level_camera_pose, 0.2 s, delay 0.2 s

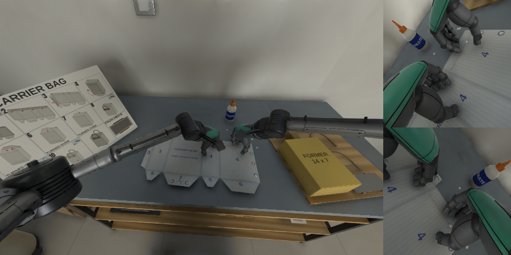R 195 476 369, 2 100 -9, -31 9 95, 39, tips 15 19 124, 21 72 125, 4 74 125, -13 75 122, -28 77 109. L 72 479 361, 2 100 -2, -66 0 -75, 41, tips 15 -19 124, 21 -74 125, 4 -74 125, -13 -75 121, -28 -77 109. Base. Head 0 34. Camera 495, 0 70 71, 100 0 0
R549619342502600491469509595039t500500500i500500500m500500500r500500500l500500500 L518620340502600498434500425041t500500500i500500500m500500500r500500500l500500500 B500500500 E500500

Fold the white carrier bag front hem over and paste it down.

R549621342497600495468504595040i500502500 L518621340502600497434499425045t499502500m500495502l500501500
